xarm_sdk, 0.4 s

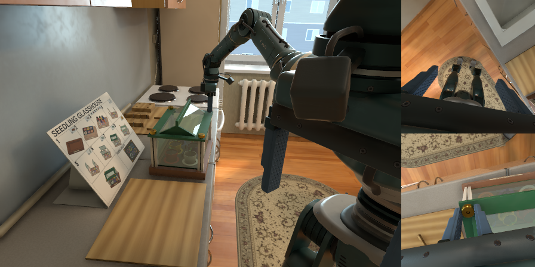R -73 -753 194, 1 -1 -100, 64 77 0, 24. L 414 54 429, 0 0 -100, 0 -100 0, 110. Base. Camera 618 143 596, -53 -74 -42, -82 57 2
right.set_servo_cartesian([-73.1, -752.6, 193.7, -179.9, 0.7, 140.5])
right.set_gripper_position(184)
left.set_servo_cartesian([414.0, 53.7, 429.4, 180.0, 0.0, 0.1])
left.set_gripper_position(850)
base.move(0.0, 0.0, 0.0)

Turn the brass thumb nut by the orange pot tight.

right.set_servo_cartesian([-73.5, -750.6, 189.4, -180.5, -0.3, 117.8])
right.set_gripper_position(300)
left.set_servo_cartesian([413.5, 53.2, 429.8, 180.0, 0.0, 0.1])
